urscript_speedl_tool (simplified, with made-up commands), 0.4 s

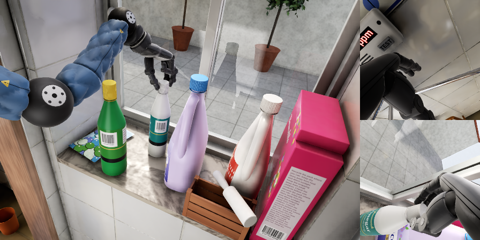R -18 343 701, 26 94 -21, 73 -5 68, 26, tips 16 24 123, 25 65 125, 6 68 125, -14 43 56. L -752 153 879, 0 100 0, -40 0 -92, 96, tips 17 13 122, 29 -106 123, 6 -107 125, -18 -107 121. Camera 630, 6 56 82, 99 -11 0

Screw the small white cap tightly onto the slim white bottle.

right: speedl(in_tool([-0.001, 0.010, 0.002, 0.49, -0.07, 1.36]), a=5)
right: rq_move(226)
right: set_thumb([0.000, 0.000, 0.000])
right: set_index([0.000, 0.000, 0.000])
right: set_middle([0.000, 0.000, 0.000])
right: set_ring([0.000, 0.000, 0.000])
left: speedl(in_tool([-0.001, 0.000, 0.000, 0.00, 0.00, 0.00]), a=5)
left: rq_move(0)
left: set_thumb([0.000, 0.000, 0.000])
left: set_index([0.000, 0.000, 0.000])
left: set_middle([0.000, 0.000, 0.000])
left: set_ring([0.000, 0.000, 0.000])
